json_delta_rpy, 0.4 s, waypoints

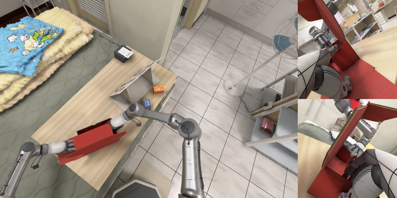R 643 -112 177, -4 33 -94, 3 95 32, 27, tips 15 29 134, 26 72 135, 7 72 136, -11 43 71. L 657 173 111, -10 -37 -92, 19 90 -39, 87, tips 22 -64 120, 37 -163 92, 6 -170 105, -24 -162 97. Base. Camera 397 -134 1140, 33 -28 -90, -45 -88 11

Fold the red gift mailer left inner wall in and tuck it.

{"right": {"position": {"x": 0.4, "y": -2.5, "z": -3.8}, "rotation": {"roll": -5.4, "pitch": 0.0, "yaw": 0.0}, "grip": 0.00, "thumb": {"thumb_x": 4.5, "thumb_y": 39.0, "thumb_z": -16.4}, "index": {"index_x": -3.0, "index_y": -19.2, "index_z": -6.7}, "middle": {"middle_x": -0.8, "middle_y": -20.0, "middle_z": -8.6}, "ring": {"ring_x": 0.0, "ring_y": 0.0, "ring_z": -3.0}}, "left": {"position": {"x": -0.9, "y": 0.5, "z": -9.1}, "rotation": {"roll": 1.9, "pitch": -0.1, "yaw": -0.1}, "grip": 0.77, "thumb": {"thumb_x": 0.3, "thumb_y": -4.0, "thumb_z": 0.1}, "index": {"index_x": 0.1, "index_y": 5.9, "index_z": 8.3}, "middle": {"middle_x": -0.3, "middle_y": 0.3, "middle_z": 0.4}, "ring": {"ring_x": -0.9, "ring_y": 2.7, "ring_z": 4.2}}}
